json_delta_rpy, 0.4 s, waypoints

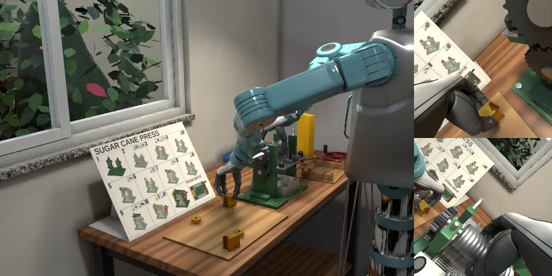R 433 11 166, 0 0 -100, 100 1 0, 58, tips 15 10 125, 22 83 126, 4 83 126. L 491 207 48, -5 0 -100, -100 5 5, 23, tips 15 -26 124, 22 -64 126, 4 -65 125. Base. Camera -343 1433 647, 58 -77 -26, -80 -60 -2

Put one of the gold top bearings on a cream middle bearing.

{"right": {"position": {"x": 0.8, "y": -4.3, "z": 33.1}, "grip": 0.52, "thumb": {"thumb_x": 0.0, "thumb_y": 4.1, "thumb_z": 0.0}, "index": {"index_x": -1.0, "index_y": -5.0, "index_z": 0.0}, "middle": {"middle_x": 0.0, "middle_y": -6.0, "middle_z": 0.0}}, "left": {"position": {"x": 4.6, "y": -5.0, "z": 54.0}, "rotation": {"roll": -0.4, "pitch": 0.2, "yaw": -6.9}, "grip": 0.08, "thumb": {"thumb_x": 0.8, "thumb_y": -12.0, "thumb_z": -3.1}, "index": {"index_x": -1.0, "index_y": 7.9, "index_z": -2.7}, "middle": {"middle_x": -0.2, "middle_y": 3.7, "middle_z": -1.6}}}
